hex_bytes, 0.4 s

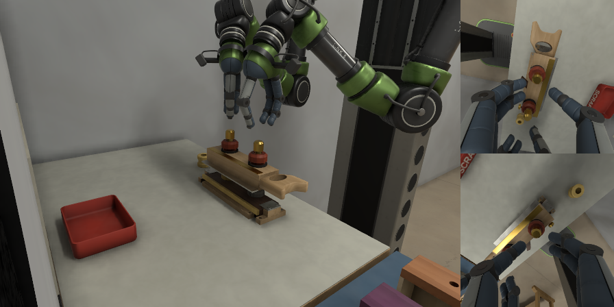R 5 146 730, 0 100 0, 5 0 100, 36, tips 0 -27 146, 12 26 147, -12 26 147. L 66 147 639, 0 100 0, -73 0 -69, 36, tips 0 27 146, 12 -26 147, -12 -26 147. Base. Camera 1203, 1 34 94, 100 -2 0

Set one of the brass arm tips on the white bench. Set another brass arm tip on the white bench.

8097DD945800800800B7180080080080080080080080080080B812938800800800B6F800800800800800800800800800800800800
